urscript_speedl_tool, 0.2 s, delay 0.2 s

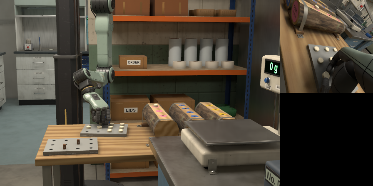R -188 485 1723, 0 100 0, 69 1 -72, 7, tips 22 36 129, 24 73 130, 8 52 84, -13 49 75. Base. Camera 1302, 0 18 98, 100 -1 0

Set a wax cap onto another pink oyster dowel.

speedl(in_tool([0.032, 0.063, -0.187, 0.00, 0.00, 0.00]), a=5)
rq_move(243)
set_thumb([0.000, 0.000, 0.000])
set_index([0.000, 0.000, 0.000])
set_middle([0.000, 0.000, 0.000])
set_ring([0.000, 0.000, 0.000])
set_base([0.000, 0.000, 0.00])
